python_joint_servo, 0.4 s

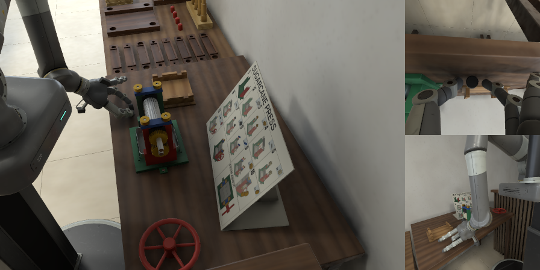R joints -97 62 2 121 -127 56 84, 174 463 24, 63 33 -71, -40 91 7, 41, tips 0 -33 176, 30 122 160, 0 31 178, -30 123 159. Torso joints 885. Base. Camera 532 -427 845, -6 68 -73, 100 9 0
arm.servo_j([-1.688, 1.091, 0.039, 2.110, -2.214, 0.980, 1.461])
arm.gripper.move(0.041)
arm.move_thumb(0.000, -0.033, 0.176)
arm.move_index(0.030, 0.122, 0.160)
arm.move_middle(0.000, 0.031, 0.178)
arm.move_ring(-0.030, 0.123, 0.159)
torso.move(0.885)
base.move(0.000, 0.000, 0.000)

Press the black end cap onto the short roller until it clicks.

arm.servo_j([-1.685, 1.099, 0.039, 2.107, -2.230, 0.983, 1.474])
arm.gripper.move(0.031)
arm.move_thumb(0.000, -0.028, 0.176)
arm.move_index(0.030, 0.125, 0.157)
arm.move_middle(0.000, 0.026, 0.178)
arm.move_ring(-0.030, 0.125, 0.156)
